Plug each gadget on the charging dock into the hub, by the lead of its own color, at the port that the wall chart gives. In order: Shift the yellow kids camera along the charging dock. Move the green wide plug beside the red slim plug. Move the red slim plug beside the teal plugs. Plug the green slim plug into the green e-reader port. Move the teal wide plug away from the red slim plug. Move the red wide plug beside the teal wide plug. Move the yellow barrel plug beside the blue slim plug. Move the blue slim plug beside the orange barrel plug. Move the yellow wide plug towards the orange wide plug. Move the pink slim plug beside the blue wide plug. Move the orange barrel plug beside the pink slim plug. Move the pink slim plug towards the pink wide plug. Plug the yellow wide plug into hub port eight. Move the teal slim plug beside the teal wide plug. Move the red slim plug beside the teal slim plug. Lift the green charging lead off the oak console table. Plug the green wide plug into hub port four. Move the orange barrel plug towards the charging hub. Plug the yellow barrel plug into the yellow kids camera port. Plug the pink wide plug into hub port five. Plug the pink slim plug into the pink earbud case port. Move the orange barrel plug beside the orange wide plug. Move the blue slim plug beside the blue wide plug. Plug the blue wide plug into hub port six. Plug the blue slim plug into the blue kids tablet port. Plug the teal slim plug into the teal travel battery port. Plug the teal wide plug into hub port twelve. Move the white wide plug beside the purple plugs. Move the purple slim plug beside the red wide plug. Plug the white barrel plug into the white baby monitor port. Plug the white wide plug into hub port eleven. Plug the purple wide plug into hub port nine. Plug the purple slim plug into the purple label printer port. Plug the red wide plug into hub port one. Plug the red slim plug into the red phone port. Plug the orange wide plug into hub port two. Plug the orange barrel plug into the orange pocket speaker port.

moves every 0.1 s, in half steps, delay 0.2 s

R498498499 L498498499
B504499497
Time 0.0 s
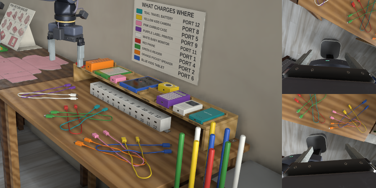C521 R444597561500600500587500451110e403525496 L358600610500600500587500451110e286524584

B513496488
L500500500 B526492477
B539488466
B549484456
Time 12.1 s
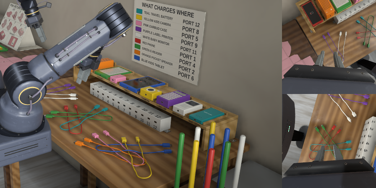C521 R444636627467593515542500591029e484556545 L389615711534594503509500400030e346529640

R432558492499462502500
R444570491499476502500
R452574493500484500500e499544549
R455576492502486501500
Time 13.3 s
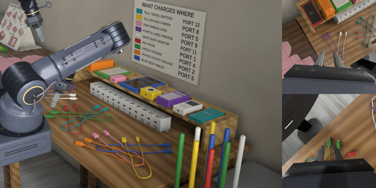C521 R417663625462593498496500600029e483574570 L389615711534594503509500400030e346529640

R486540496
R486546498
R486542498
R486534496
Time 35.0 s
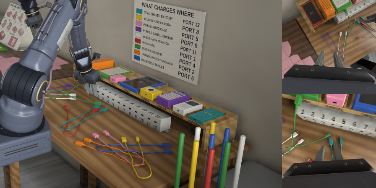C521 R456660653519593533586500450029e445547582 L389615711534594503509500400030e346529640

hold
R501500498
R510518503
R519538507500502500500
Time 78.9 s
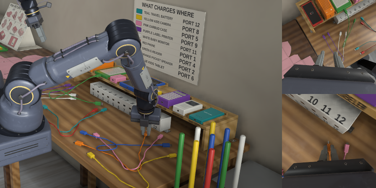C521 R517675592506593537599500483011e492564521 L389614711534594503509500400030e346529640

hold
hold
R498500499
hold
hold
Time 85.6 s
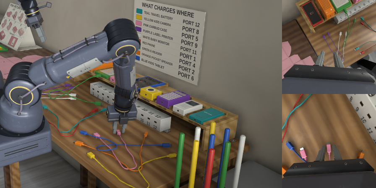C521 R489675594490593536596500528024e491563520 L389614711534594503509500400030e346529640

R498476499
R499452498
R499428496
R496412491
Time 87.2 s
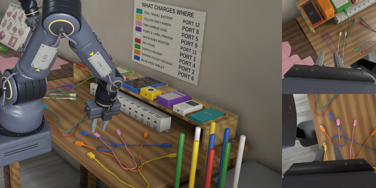C521 R471653548480593532585500553029e455542482 L389614711534594503509500400030e346529640

R501532498498494499500
hold
hold
hold
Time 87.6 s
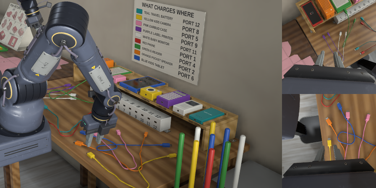C521 R469663543477593530580500560029e461549479 L389614711534594503509500400030e346529640

hold
R495520503
R494542509
R491550512
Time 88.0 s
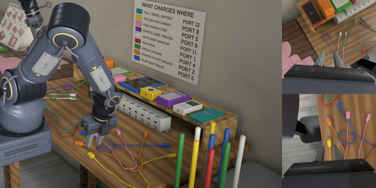C521 R470663543477593530580500560029e461549479 L389614711534594503509500400030e346529640

R491542510500502500500
R490534508
R492528508
R495518505
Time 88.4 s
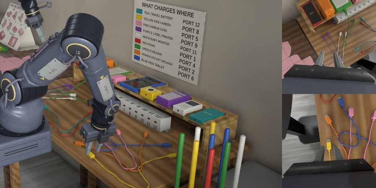C521 R468672545477593530580500560029e470556481 L389614711534594503509500400030e346529640

hold
hold
R499498498500500500470
hold
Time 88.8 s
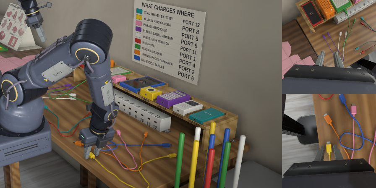C521 R467676546478593530581500559029e474558483 L389614711534594503509500400030e346529640

hold
hold
hold
hold
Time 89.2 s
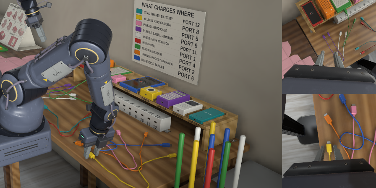C521 R467676546477593530581500559026e474558483 L389614711534594503509500400030e346529640

hold
hold
R501480513500508500500
R503458528500516500500
R506438539501524498500
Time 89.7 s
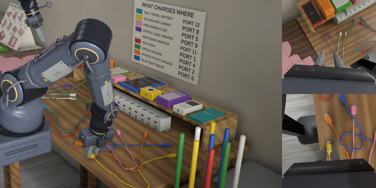C521 R467676546477593530581500559016e474558483 L389614711534594503509500400030e346529640

R508430548501530498500
R512434563502538501500
R520446578502546501500e486460550
R526466588502550501500e510476563
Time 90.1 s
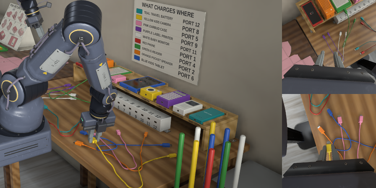C521 R469663555485593534591500543016e468548487 L389614711534594503509500400030e346529640

R529482593500552500500e525486577
R529492593500552500500e529488591
R527494590502552501500e520488595
R527492590502552501500e509484604
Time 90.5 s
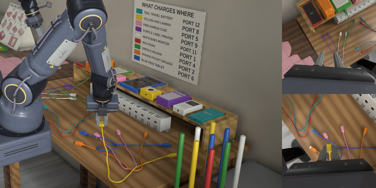C521 R475657574497593537600500508016e469542501 L389614711534594503509500400030e346529640

R523498589502550501500e501486612
R520502586501548498500e496492615
R516512593501548498500e496504621
R515522604500552500500
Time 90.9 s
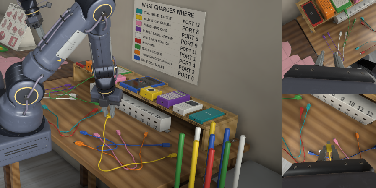C521 R480657593510593536596500473016e472539522 L389614711534594503509500400030e346529640

R514532609500556500500
R511534611502556499500
R514532599502548499500
R524526579502534501500
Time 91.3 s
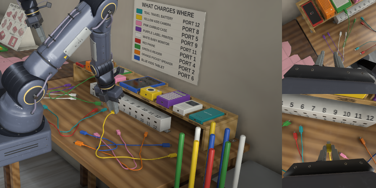C521 R484662615523593529579500439016e472543547 L389614711534594503509500400030e346529640

R533520561500520500500
R537516545500508500500
R530510527502502501500
R516504511
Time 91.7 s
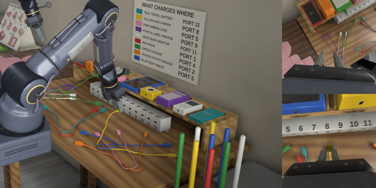C521 R489668631529593524565499424016e472553565 L389615711534594503509500400030e346529640

hold
R499498498
hold
hold
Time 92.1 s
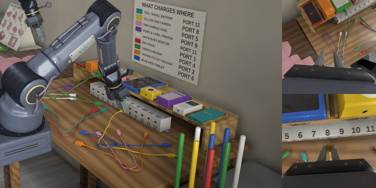C521 R492669633529592525565500424016e474556566 L389614711534594503509500400030e346529640

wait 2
R508498502
R514498508
R518498511
R516500511
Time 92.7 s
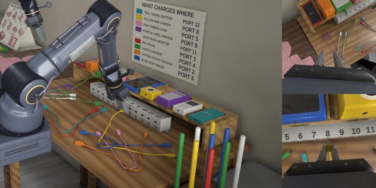C521 R493669634529592525565500424016e474556566 L389614711534594503509500400030e346529640

R516500511
R517498513
R521498516
R524498517
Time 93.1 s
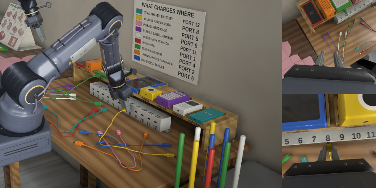C521 R496669636529593524565500424016e476559567 L389614711534594503509500400030e346529640

R519498513
R518498511
R509498505
R499498496
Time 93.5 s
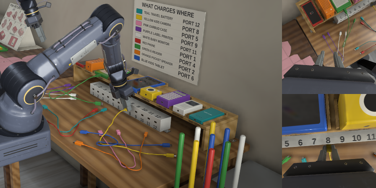C521 R497669637527593523565500424016e477560567 L389614710534594503509500400030e346529640

R497498495
hold
hold
hold
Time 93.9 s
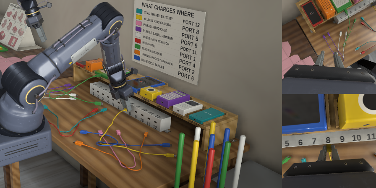C521 R497669637529592525565500424016e476559567 L389615711534594503509500400030e346529640

hold
R499498496500500500512
hold
hold
hold
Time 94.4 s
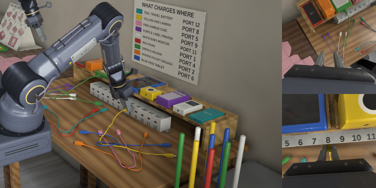C521 R497669637529592525565500424016e476559567 L389615711534594503509500400030e346529640

hold
hold
R497488497 L509502490500496500495
R492466492e499484481 L523506475500492500500
R485438486500500500503e494466467 L545514458500486500500
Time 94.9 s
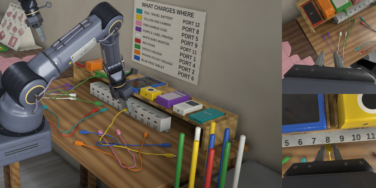C521 R497669636529592525565500424028e476559567 L389615711534594503509500400030e346529640

R481414480e485452455 L566520441500480500500
R482398468500498500500e482442437 L582526429501474498500
R491396448500494500500e486442415 L588530420501472498500
R512412425500488500500 L588530420501470498500
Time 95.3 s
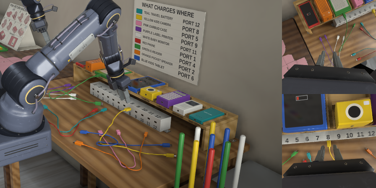C521 R493655634529592525565500424028e474552561 L400618702534594507521500402025e346528637

R532438405498484501500 L590532421501470498500
R545458394498480501500 L590532421501472498500
R550464391499478502500 L590532421501472498500
R551464388499478502500 L590532419501470498500e587496476
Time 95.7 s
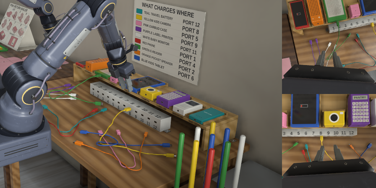C521 R497638618527593527571500430031e472541540 L419626685532594514541500409025e350526634

R548464391498480501500 L590530421501470498500e599498463
R549466389498478501500 L590532421501470498500
R548466393498478501500 L587532422501470498500
R548464391498478499500 L582538427501472498500
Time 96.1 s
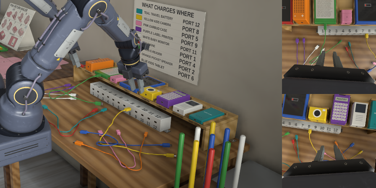C521 R507631595521593530581500442031e468537518 L438633669529593522559500419025e367526629

R548462391498478499500 L574544435501476498500
R548464393498478499500 L557554449501480498500
R548464391498478499500e478502461 L549564457501484498500
R545466394498478501500 L539570465501486498500
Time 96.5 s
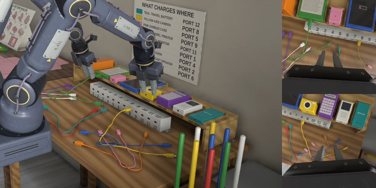C521 R518623572516593532589500455031e460534504 L455641654525593527573500432025e388529616

R544466398498478501500 L534572468498488499500
R538470415498482499500 L530566473498490499500
R527476433498486499500 L525556478501492498500
R516486457500492500500 L515538483501494498500
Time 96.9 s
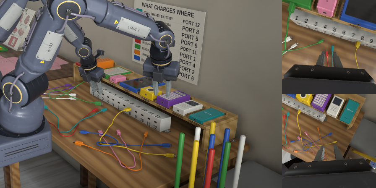C521 R528617550511594533595500469031e456535497 L463656647522593530580500440025e405539607

R506492479500496500500 L506516491
hold
hold
hold
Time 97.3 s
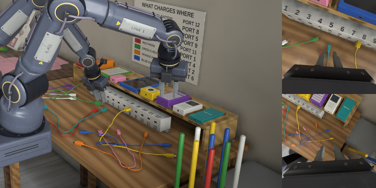C521 R531614542509594534597500474031e456536495 L467663644522593531582500443025e413546603

hold
hold
R495498503 L495500503
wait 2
L498498499
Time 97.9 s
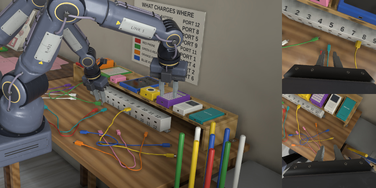C521 R531614543509594533597500474031e456536495 L466663644522593531582500442025e413545603

hold
L498502501
L502518507
L509538513
L510546515
L508542515
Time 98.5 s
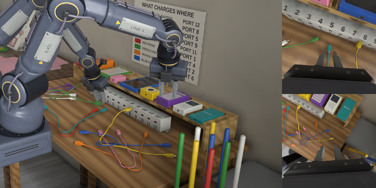C521 R531614543509594533597500474031e456536495 L467664645522593531582500442025e414547604

L507534512
L506528510
L503516505
hold
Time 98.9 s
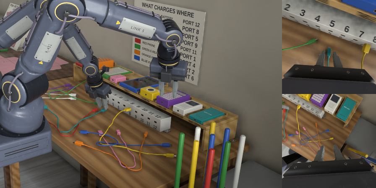C521 R531614543509594533597500474031e456536495 L469674648522593531582500443025e420554606

hold
L496498501500500500475
hold
L498500501
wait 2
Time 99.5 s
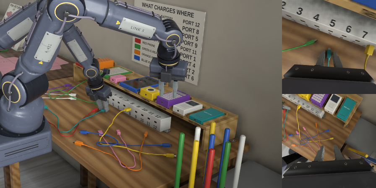C521 R531614543509594533597500474031e456536495 L469676649522593531582500442025e421556607

L498498499
hold
hold
L486478498500492500500
L472458497500484500500
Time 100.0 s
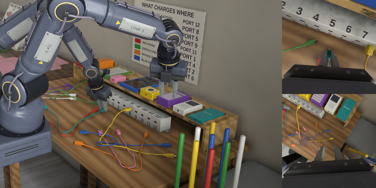C521 R531614543509594533597500474031e456536495 L470676649522593531582500442013e421556607

L454444496500470500500
L435446495500458500500
L419464492500444500500
L407484491500432500500
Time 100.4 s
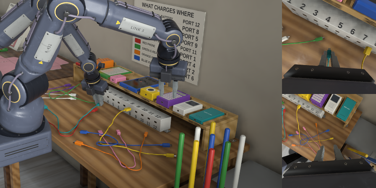C521 R531614543509594533597500474031e456536495 L463667648517593534590500456013e417550602

L403498492500428500500
L403500492499430502500
L401500492499428502500
L401500490500428500500
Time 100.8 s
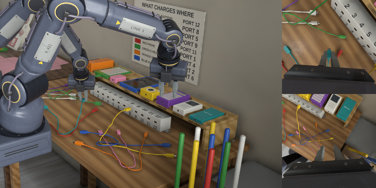C521 R531614543509594533597500474031e456536495 L444664646500593537600499503013e413547590

L405508491500432500500
L409518490499438502500
L427532493499452502500
L449542497500468500500
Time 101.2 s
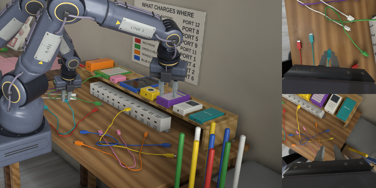C521 R531614543509594533597500474031e456536495 L424665644481593532586499551013e412548584

L469542498500482500500
L484534500500492500500
L492520498
hold
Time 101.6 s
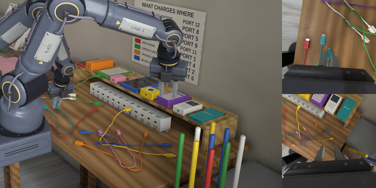C521 R531614543509594533597500474031e456536495 L415674644474593528573500568013e417553586

hold
hold
L498498501500500500512
hold
hold
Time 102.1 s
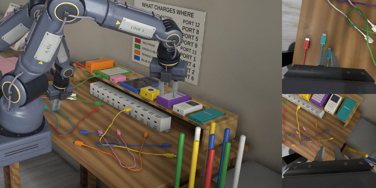C521 R531614543509594533597500474031e456536495 L414675643474593527573500568013e419555587

hold
L498486499
L498464499
L498438499
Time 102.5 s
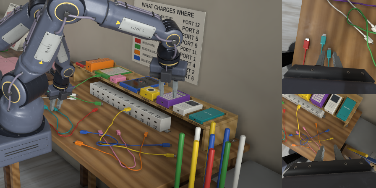C521 R531614543509594533597500474031e456536495 L414675644474593528573500568025e419555587

L498416499
L500404500
L502400501500502500500
L520412501500516500500
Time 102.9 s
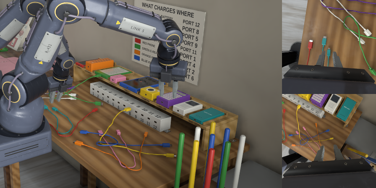C521 R531614543509594533597500474031e456536495 L415663643475593527573500568025e411547584

L551428502500540500500
L579454501502560501500
L596480499502572501500
L604494499502576501500
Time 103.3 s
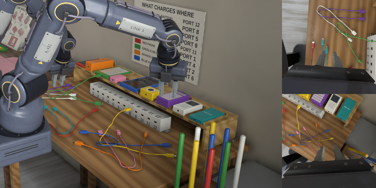C521 R531614543509594533597500474031e456536495 L420645644479593530582500558025e398537580

L606500500500578500500
L599508500500576500500
L585524500501572498500
L560546500499560498500
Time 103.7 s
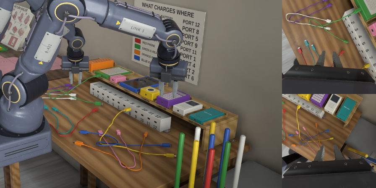C521 R531614543509594533597500474031e456536495 L441643643496593538600500508025e398536583

L533570501499544498500
L508576500500528500500
L498572499500520500500
L496548499499512498500
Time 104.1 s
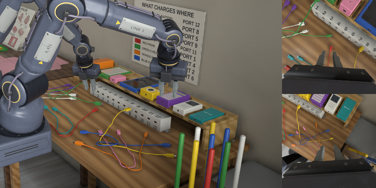C521 R531614543509594533597500474031e456536495 L455652643513593535594500465025e405539593

L496524499499506498500
hold
L496498499500500500500
hold
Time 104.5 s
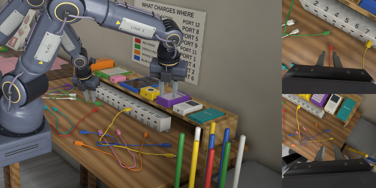C521 R531614543509594533597500474031e456536495 L455663643517593534590500456025e411544596

L501510504
L510530509500502500500
L513544514
L513542514
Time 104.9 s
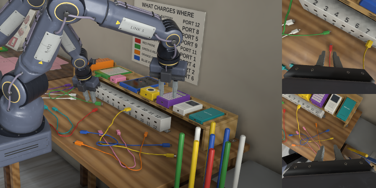C521 R531614543509594533597500474031e456536495 L456664643517593534590500456025e411544596

L509538513
L507534512
L504524509
L501510504
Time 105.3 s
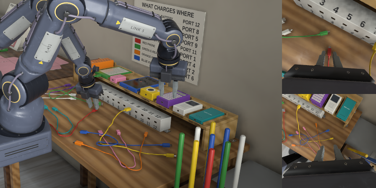C521 R531614543509594533597500474031e456536495 L459673646517593533589500455025e418551599

L498502501
hold
L498498501500500500475
L498498499
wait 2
